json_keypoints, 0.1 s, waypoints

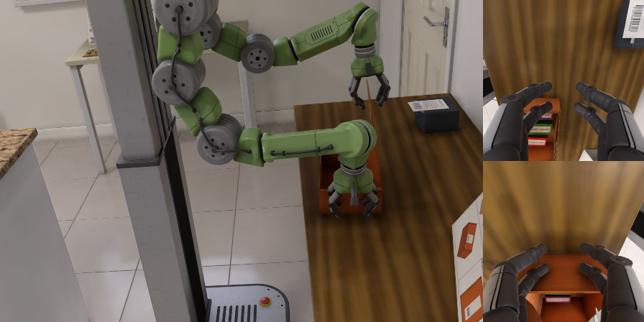R 420 -163 43, 2 31 -95, -100 6 0, 49, tips 18 -33 147, 18 33 147, -18 33 146, -18 -32 147. L 523 208 169, 11 0 -99, 99 -2 11, 36, tips 19 26 147, 18 -26 147, -18 -26 147, -18 25 146. Base. Camera 277 -1321 849, -9 87 -49, 99 5 -11
{"right": {"points": [417.9, -199.9, 156.7, 454.4, -164.8, 42.4, 385.1, -160.7, 42.7], "thumb": [18.5, -32.9, 146.7], "index": [18.4, 32.5, 146.6], "middle": [-18.4, 32.8, 146.5], "ring": [-18.4, -32.3, 146.5]}, "left": {"points": [510.1, 208.0, 288.7, 550.5, 207.4, 172.3, 495.2, 208.2, 166.4], "thumb": [18.7, 26.1, 146.8], "index": [18.4, -25.5, 146.7], "middle": [-18.4, -25.6, 146.5], "ring": [-18.4, 25.4, 146.5]}, "base": [0.0, 0.0, 0.000]}

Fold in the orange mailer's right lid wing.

{"right": {"points": [432.8, -196.2, 156.7, 468.3, -158.9, 42.8, 398.5, -158.8, 42.5], "thumb": [18.0, -32.1, 147.0], "index": [18.4, 32.9, 146.7], "middle": [-18.4, 32.7, 146.7], "ring": [-18.4, -34.2, 146.4]}, "left": {"points": [509.6, 208.7, 288.9, 550.1, 207.7, 172.5, 494.4, 208.4, 166.6], "thumb": [18.7, 25.8, 146.7], "index": [18.4, -25.8, 146.7], "middle": [-18.4, -25.9, 146.6], "ring": [-18.4, 25.7, 146.5]}, "base": [0.3, 0.0, 0.000]}
